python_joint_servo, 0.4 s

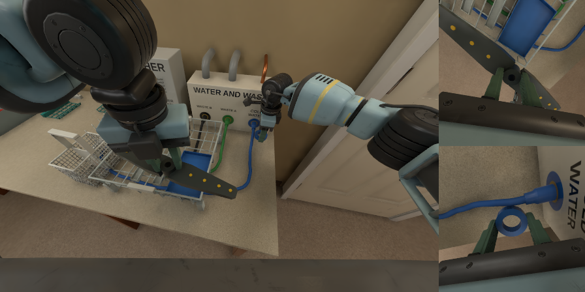R joints 113 24 -91 65 -94 84 -35, 634 -175 64, 1 0 -100, 98 -22 1, 51. L joints 139 33 -86 124 112 -93 100, 361 104 256, 1 1 -100, 14 -99 -1, 30. Torso joints 382. Base. Camera 200 0 501, 65 0 -76, 0 -100 0
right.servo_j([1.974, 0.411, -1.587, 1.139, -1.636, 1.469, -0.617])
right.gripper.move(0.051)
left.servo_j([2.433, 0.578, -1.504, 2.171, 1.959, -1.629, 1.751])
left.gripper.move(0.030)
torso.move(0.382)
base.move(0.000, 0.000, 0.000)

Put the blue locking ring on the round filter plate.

right.servo_j([2.094, 0.424, -1.534, 1.174, -1.569, 1.611, -0.848])
right.gripper.move(0.040)
left.servo_j([2.433, 0.578, -1.503, 2.170, 1.959, -1.629, 1.750])
left.gripper.move(0.021)
